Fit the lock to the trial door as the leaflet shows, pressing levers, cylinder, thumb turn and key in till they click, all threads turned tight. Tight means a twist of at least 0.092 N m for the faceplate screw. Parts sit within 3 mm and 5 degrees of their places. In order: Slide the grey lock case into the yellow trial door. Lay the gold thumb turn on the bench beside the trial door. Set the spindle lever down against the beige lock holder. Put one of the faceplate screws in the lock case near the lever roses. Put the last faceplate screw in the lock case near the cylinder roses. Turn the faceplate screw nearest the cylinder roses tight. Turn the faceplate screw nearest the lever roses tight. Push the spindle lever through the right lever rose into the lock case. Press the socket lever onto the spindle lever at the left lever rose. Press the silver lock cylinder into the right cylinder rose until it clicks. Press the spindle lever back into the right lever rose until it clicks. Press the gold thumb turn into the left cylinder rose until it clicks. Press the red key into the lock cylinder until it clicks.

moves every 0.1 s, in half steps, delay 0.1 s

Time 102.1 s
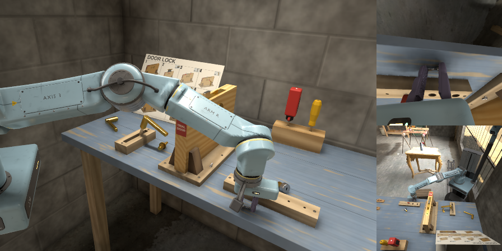C524 R540625381502600507402500522028e464548393

hold
hold
R498502500
R496500501
R496484501
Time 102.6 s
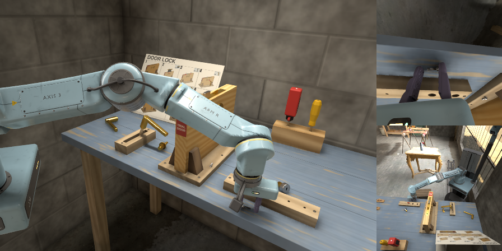C524 R540625381502600507402500522032e463547394

R496464501
R496452501
R496456501
R498472500
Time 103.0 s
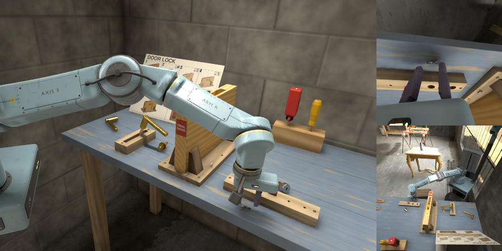C524 R539619381502600507402500522032e462543394

hold
hold
hold
R489496501504488491497
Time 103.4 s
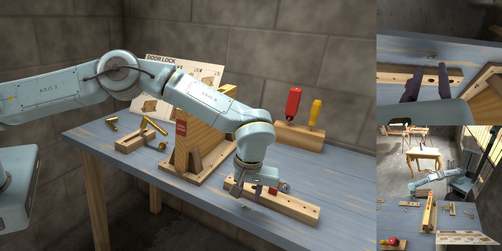C524 R539615381502600507402500522032e462541394

R479492503507476481493
R472488504506472477500
R475492500503472478497
R478494499501472478500
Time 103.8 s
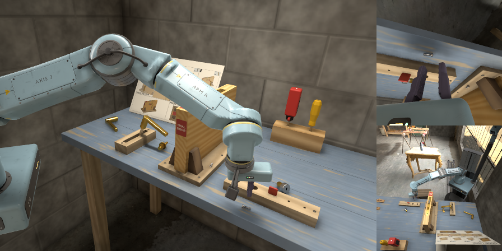C524 R535614381513598512401513505023e456529398

R482494500497474477497
R484494498496474476500
R486494499493472478500
R488494499491474479500
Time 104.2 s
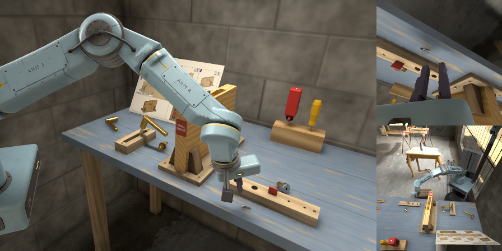C524 R532612381526596514405527488019e452522399

R490496500489474479500
R492498500487474478500
R495498497484474480500
R496498499482474481500e488478483
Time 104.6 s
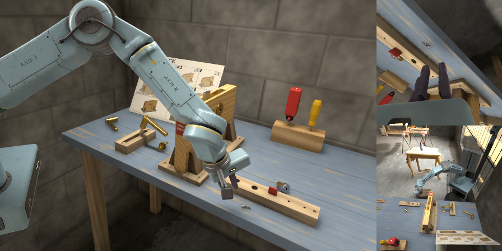C524 R529611381539591512416541464019e448514397

R499498498482474481500
R500498498480476483500
R502500499480476483500
R504502501477476484500
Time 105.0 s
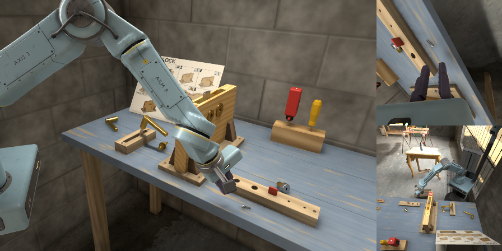C524 R529611380548587508429545446019e446511394

R505500497477478486500e498488465
R508500502480482489500
R505502497483486492500e501496471
R504504501485486494500e501504515
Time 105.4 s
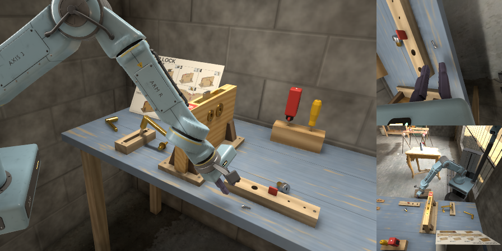C524 R530611380557582503444541428019e446509386

R506502501482486491500
R512502501476482490500
R517502498472480489500
R518502500471480491500
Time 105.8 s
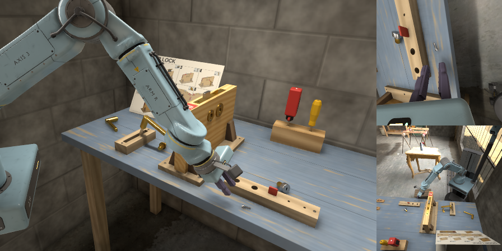C524 R531612380561580498454533418019e446511396

R518502502471482493500
R519502498469482492500
R520504501469482492500
R522504501468482494500
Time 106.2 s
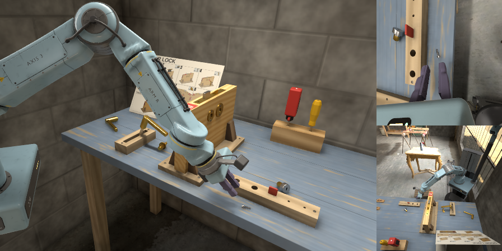C524 R536612380567574489470513405019e447521415

R518502500476486496500
R508502500488494499500
hold
hold
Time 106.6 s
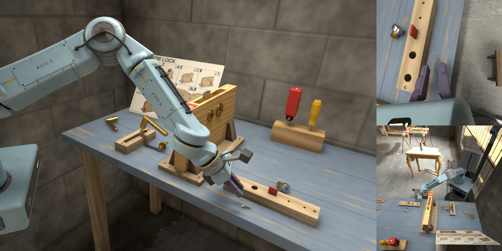C524 R539613380569571485478500402019e447526420

hold
R506516499500506500500
R515532498500510498500
R517540496
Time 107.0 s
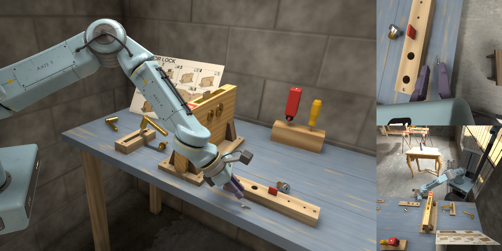C524 R540616380569570482474500403019e449529420

R514538495500502500500
R511530497
R509524498
R504510501
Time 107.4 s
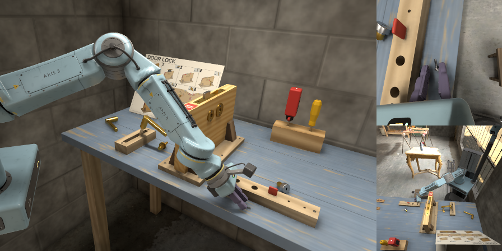C524 R543623380569570481474500404019e451536420

R501504502
hold
hold
R500502500500500500481
hold
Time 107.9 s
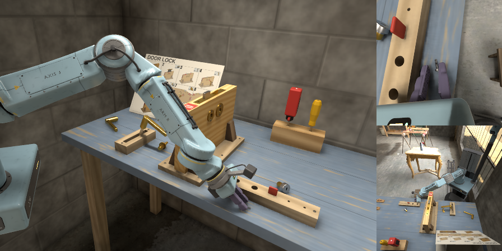C524 R543623380569570481474500404019e452536420

hold
hold
hold
hold
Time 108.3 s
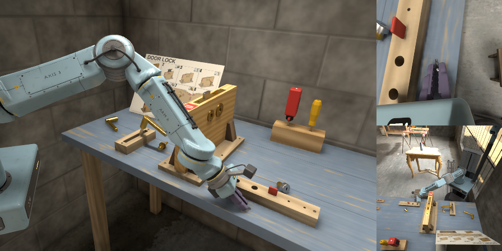C524 R543623380569570481474500404008e451536421

hold
hold
R500464500
R500430500
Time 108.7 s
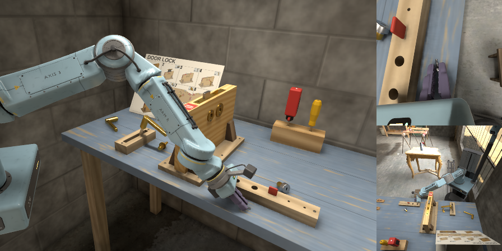C524 R543621380569570481474500404008e451534420

R499442498
R500482500
hold
hold
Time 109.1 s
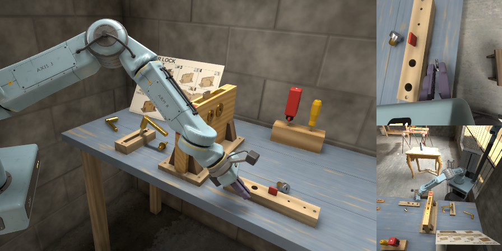C524 R543613380569570481473500404008e449527416

R499464504513508497500
R500430508526514496500
R497422512528514496500
R499436514526514496500
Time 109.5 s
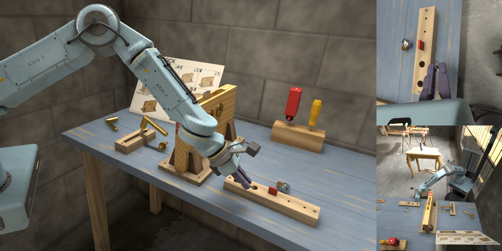C524 R543602381569571486466515407008e446514404

R499442520525514498500
R496436524527514498500
R498430526530516497500
R493434537532516497500
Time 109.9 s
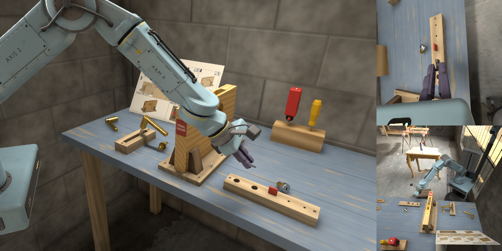C524 R542589386569572492456534417008e441503385

R494442542531516499500
R493444544531518501500
R492448548532518504500
R493454552532518504500
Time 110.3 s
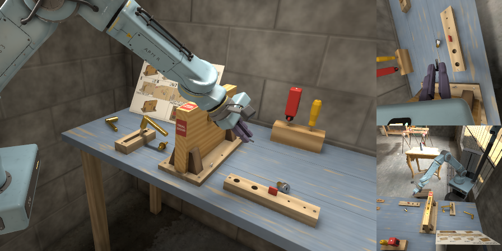C524 R541576396568573500445551434008e437498378

R493456554530518503500
R492460560530518503500
R492462560530518503500
R491468562530518505500
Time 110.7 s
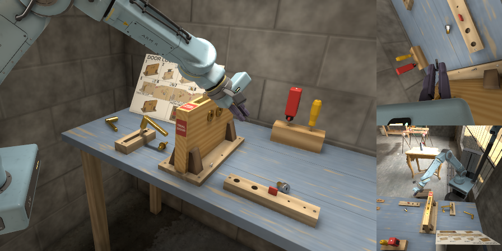C524 R539567408567574508436563455008e434495379

R491470564531520508500
R491474564531520508500
R491476564529518509500
R490480566529518509500
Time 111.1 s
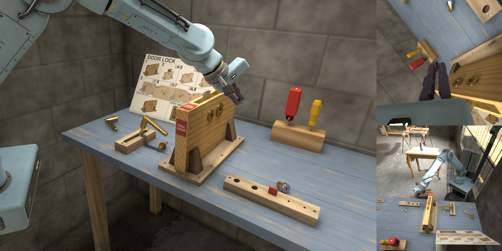C524 R537562420565575514429566477008e433495381

R490484566529520509500
R490486566528520511500
R491488564528520511500
R491490562528520513500
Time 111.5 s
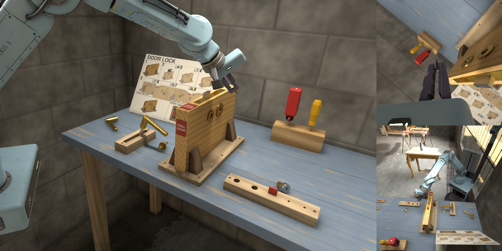C524 R535558434562576521422563502008e433495387

R489492561528520513500
R490496557528520513500
R492498556525520514500
R493500554525520516500
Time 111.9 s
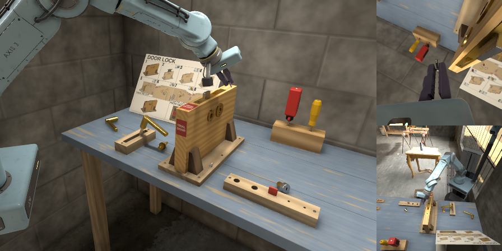C524 R533557449558577528419550530008e435498394

R491502551525522516500
R491504545525522514500
R491506543525520516500
R495508536524520518500
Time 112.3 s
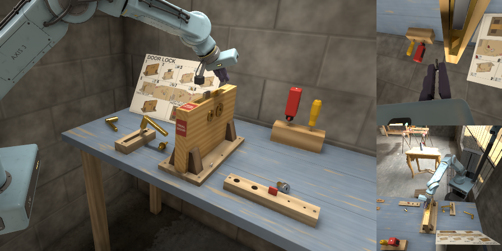C524 R531558458554577533420535549008e436500398

R496508534522522518500
R495510530522522518500
R495512521522522520500
R497514514521522522500
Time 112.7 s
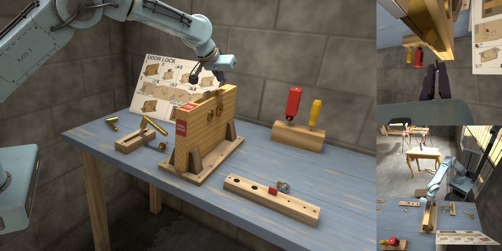C524 R530560465548579539427511568008e438503401

R498512510518518519500
R499508506512510511500
R500502500503504503500
R500500500
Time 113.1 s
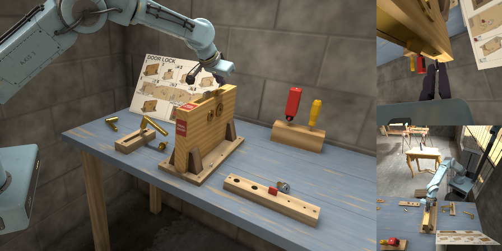C524 R530562467545579542433499574008e440505401

hold
R500502500
R502510499
R503520497
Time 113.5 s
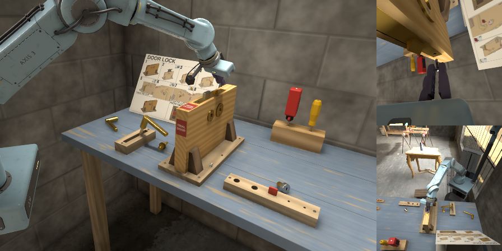C524 R530563467545579541433499574008e440505401

R502522499
R500516500
hold
R500504500498500500500
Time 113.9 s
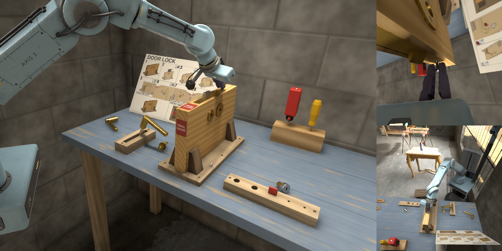C524 R530566467545579541433499574008e441506401

hold
hold
R500502500
R500504500
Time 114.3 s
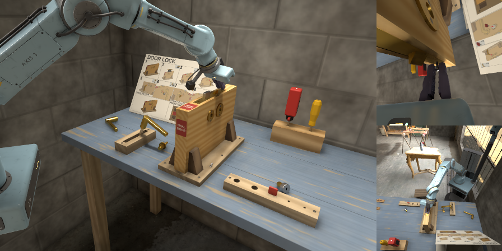C524 R530567466545579541433500574008e440506402

R500506500
hold
R500500500
hold
R500500500500500500510
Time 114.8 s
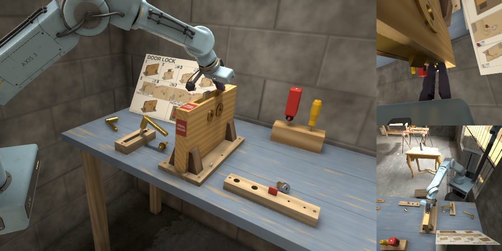C524 R530567466545579541433500574008e441506402

R500500500
hold
hold
hold
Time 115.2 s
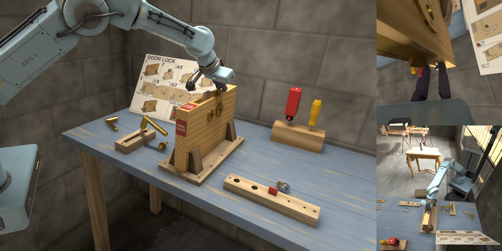C524 R530567467545579541433500574018e441506402

R500500502
R496494501
R484470496
R478446490
R483458492
R495488497
